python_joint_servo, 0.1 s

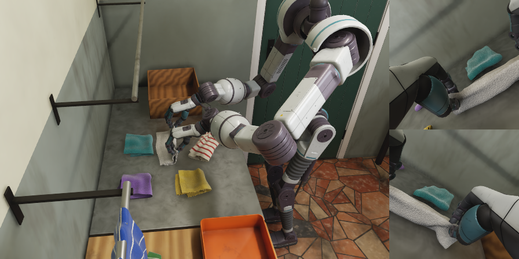R joints 16 17 -29 111 -12 -63 37, 645 -81 867, 32 0 -95, 95 0 32, 1, tips 22 51 151, 29 74 154, 6 73 153. L joints 71 45 -102 112 0 -68 99, 649 124 868, 32 2 -95, -95 -2 -32, 2, tips 21 -47 152, 29 -69 154, 6 -68 154. Torso joints 567. Base. Camera 666 1351 1913, -7 -79 -60, -100 10 -1
right.servo_j([0.277, 0.297, -0.506, 1.938, -0.205, -1.104, 0.650])
right.gripper.move(0.001)
right.move_thumb(0.022, 0.051, 0.151)
right.move_index(0.029, 0.074, 0.154)
right.move_middle(0.006, 0.073, 0.153)
left.servo_j([1.241, 0.782, -1.785, 1.948, -0.003, -1.183, 1.727])
left.gripper.move(0.002)
left.move_thumb(0.021, -0.047, 0.152)
left.move_index(0.029, -0.069, 0.154)
left.move_middle(0.006, -0.068, 0.154)
torso.move(0.567)
base.move(0.000, 0.000, 0.000)

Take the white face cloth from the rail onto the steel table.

right.servo_j([0.238, 0.301, -0.511, 1.939, -0.263, -1.046, 0.680])
right.gripper.move(0.000)
right.move_thumb(0.023, 0.063, 0.147)
right.move_index(0.029, 0.064, 0.151)
right.move_middle(0.006, 0.072, 0.152)
left.servo_j([1.217, 0.780, -1.808, 1.950, -0.083, -1.198, 1.776])
left.gripper.move(0.000)
left.move_thumb(0.023, -0.062, 0.147)
left.move_index(0.029, -0.058, 0.150)
left.move_middle(0.007, -0.064, 0.151)
